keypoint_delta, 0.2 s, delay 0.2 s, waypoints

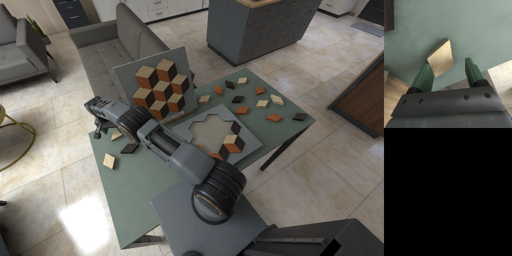R -431 719 492, 0 100 0, -99 0 -11, 68. Base. Camera 1600, 0 82 57, 100 0 0

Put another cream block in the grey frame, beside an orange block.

R513510500498501499498499501 B500500500
